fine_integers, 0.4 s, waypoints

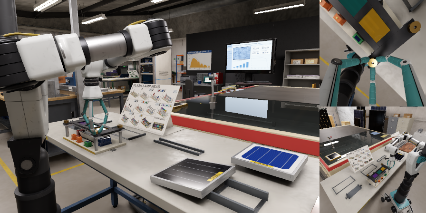R 222 167 99, 0 0 -100, 69 -72 0, 18, tips 0 -16 198, 13 8 199, -13 8 198. Base. Camera 181 -804 374, 33 93 -18, 94 -34 -2
22170,16705,9855,-29107,-11692,4,1821,0,-1564,19774,1345,767,19856,-1340,756,19803,0,0,0

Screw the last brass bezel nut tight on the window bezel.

22252,16478,9982,-31043,-4431,-1,3316,0,1426,18576,-2316,-1433,17842,2139,-1642,17813,0,-1,0
